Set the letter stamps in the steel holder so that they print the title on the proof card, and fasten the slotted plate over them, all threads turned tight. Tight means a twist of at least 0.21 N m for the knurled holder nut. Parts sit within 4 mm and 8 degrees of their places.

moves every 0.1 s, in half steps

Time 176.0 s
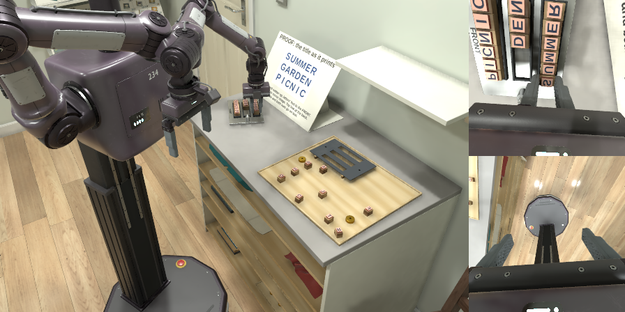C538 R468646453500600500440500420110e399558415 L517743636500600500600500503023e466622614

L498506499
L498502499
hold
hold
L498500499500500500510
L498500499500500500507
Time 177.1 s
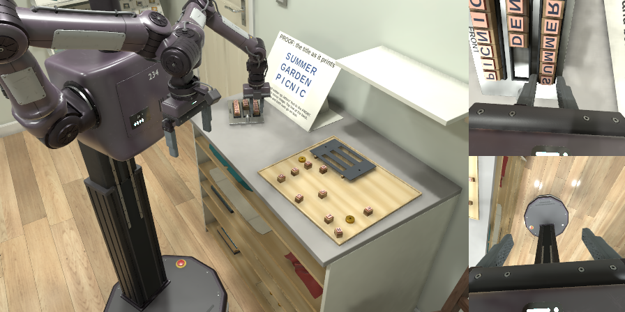C538 R468646453500600500440500420110e399558415 L517743636500600500600500503030e466622614

L498466496
L500464488498502499500
L506472466500508500500
L516482439500516500500e496492499
L526486409500522500500e503498499
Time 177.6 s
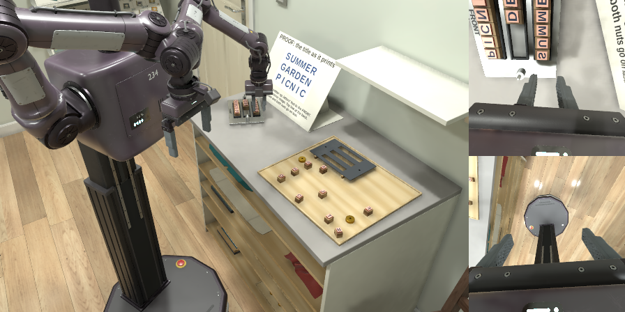C538 R468646453500600500440500420110e399558415 L520735626501600499600499494030e463618614

L532486387500528500500e517498499
L534484376500530500500e530500498
L536486373500530500500e541506496
L537488371500532500500e555512493
L534490372499532502500e567516489
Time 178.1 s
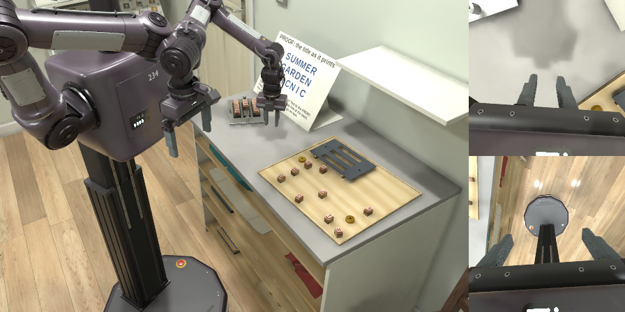C538 R468646453500600500440500420110e399559415 L531731591500600500594500465030e472618613

L536494373498530499500e572520485
L536498373498530499500
L537496371500532500500
L535498370500532500500
L534498372500530500500
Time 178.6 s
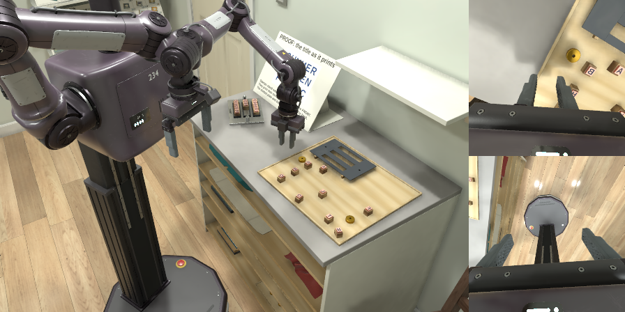C538 R468646453500600500440500420110e399558415 L541731555500600500579500439030e496624605

L536498373500530500500
L536498373500532500500
L536496373500532500500e589516412
L536496373499530497500
L536498373499530497500
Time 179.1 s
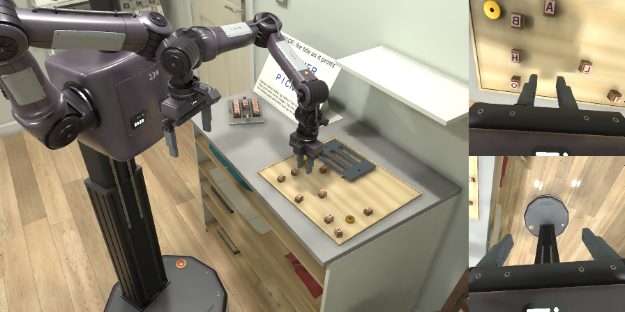C538 R468646453500600500440500420110e399558415 L552731519500600500557500418030e521630582

L534504372500532500500
L534508372500532500500
L534512372500530500500e539512372
L536514373498530499500e528510363
L535514377499530497500
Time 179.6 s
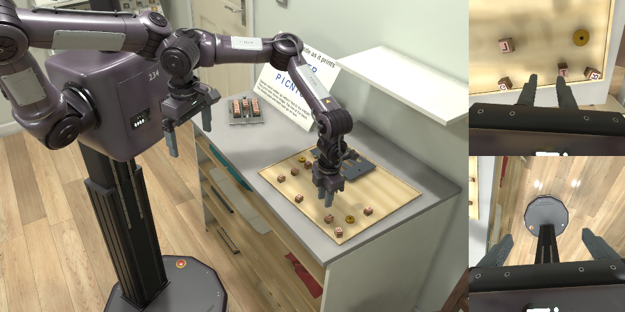C538 R468646453500600500440500420110e399558415 L563735483500600500530500405030e533634547

L530514386499528497500
L522514409498522499500
L516512436498516499500
L509508468499510497500
L502502489
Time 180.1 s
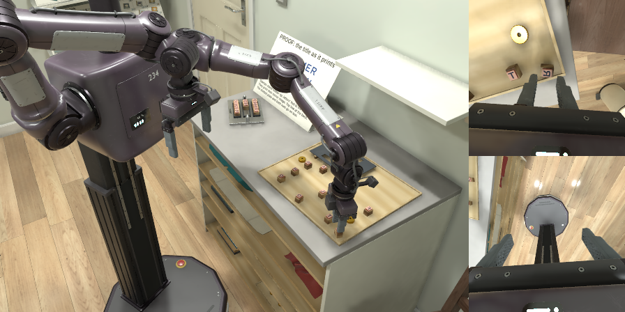C538 R468646453500600500440500420110e399558415 L568738464500600500514500401030e531637522

L498500499500500500500
hold
hold
hold
L498504503
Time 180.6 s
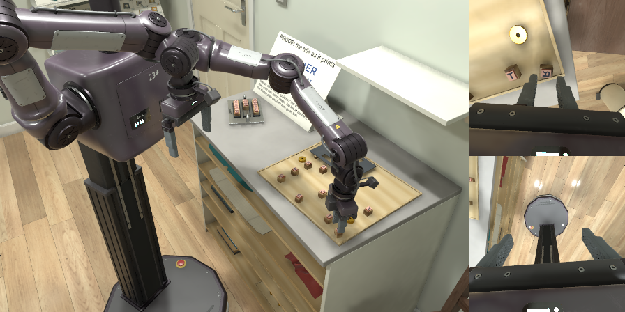C538 R468646453500600500440500420110e399558415 L568738464500600500514500401030e531638521

L499512504
L499518504
L496522502
L497520501
L497516501
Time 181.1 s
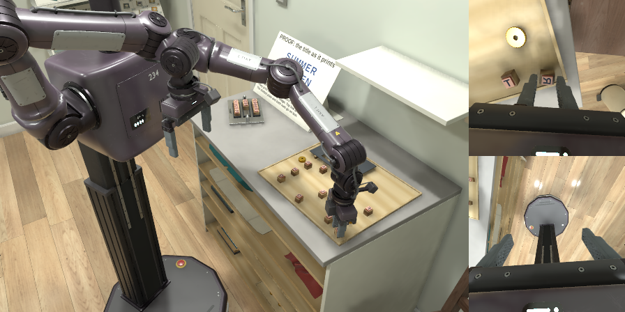C538 R468646453500600500440500420110e399558415 L568744464500600500514500401030e530641519

hold
hold
L497498501498500499487
hold
hold
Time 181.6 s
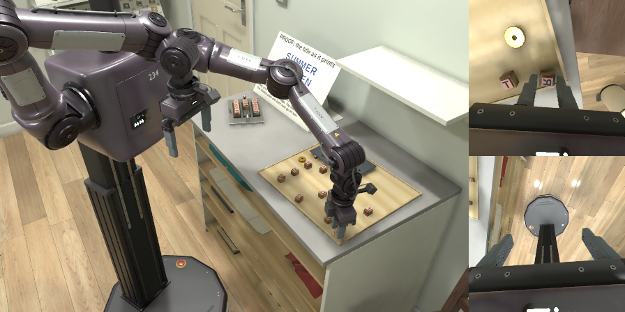C538 R468646453500600500440500420110e399558415 L568745464500600499514499401028e530641519

hold
hold
hold
L497496501501500498492
hold
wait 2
